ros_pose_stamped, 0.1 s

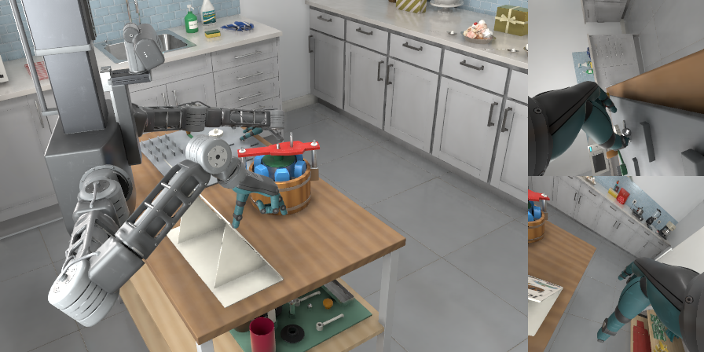R 399 -400 345, 0 0 -100, 98 18 0, 72, tips 15 -12 123, 16 105 124, 7 44 75, -10 40 66. L 501 670 28, -80 27 -54, -32 -95 0, 34, tips 14 -13 125, 15 -80 126, 6 -43 74, -10 -40 66. Base. Camera 266 -1372 1035, 13 85 -51, 98 -18 -6
right_pose: {position: {x: 0.3988, y: -0.4003, z: 0.3448}, orientation: {x: -0.642, y: -0.767, z: 0.002, w: 0.001}}
right_gripper: {position: 0.0716}
right_thumb: {thumb_x: 0.0151, thumb_y: -0.0122, thumb_z: 0.1230}
right_index: {index_x: 0.0156, index_y: 0.1052, index_z: 0.1236}
right_middle: {middle_x: 0.0066, middle_y: 0.0437, middle_z: 0.0746}
right_ring: {ring_x: -0.0100, ring_y: 0.0404, ring_z: 0.0661}
left_pose: {position: {x: 0.5014, y: 0.6701, z: 0.0284}, orientation: {x: -0.865, y: 0.143, z: 0.474, w: 0.077}}
left_gripper: {position: 0.0340}
left_thumb: {thumb_x: 0.0139, thumb_y: -0.0126, thumb_z: 0.1245}
left_index: {index_x: 0.0151, index_y: -0.0800, index_z: 0.1255}
left_middle: {middle_x: 0.0061, middle_y: -0.0432, middle_z: 0.0745}
left_ring: {ring_x: -0.0100, ring_y: -0.0402, ring_z: 0.0660}
base: {forward: 0.0000, left: 0.0000, turn_left: 0.000}

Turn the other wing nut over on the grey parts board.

right_pose: {position: {x: 0.3986, y: -0.4004, z: 0.3450}, orientation: {x: -0.642, y: -0.767, z: 0.002, w: 0.001}}
right_gripper: {position: 0.0714}
right_thumb: {thumb_x: 0.0148, thumb_y: -0.0119, thumb_z: 0.1227}
right_index: {index_x: 0.0157, index_y: 0.1054, index_z: 0.1235}
right_middle: {middle_x: 0.0066, middle_y: 0.0438, middle_z: 0.0745}
right_ring: {ring_x: -0.0100, ring_y: 0.0406, ring_z: 0.0655}
left_pose: {position: {x: 0.5003, y: 0.6687, z: 0.0263}, orientation: {x: -0.866, y: 0.143, z: 0.474, w: 0.078}}
left_gripper: {position: 0.0339}
left_thumb: {thumb_x: 0.0147, thumb_y: -0.0129, thumb_z: 0.1246}
left_index: {index_x: 0.0151, index_y: -0.0802, index_z: 0.1256}
left_middle: {middle_x: 0.0067, middle_y: -0.0432, middle_z: 0.0741}
left_ring: {ring_x: -0.0100, ring_y: -0.0402, ring_z: 0.0652}
base: {forward: 0.0000, left: 0.0001, turn_left: 0.000}
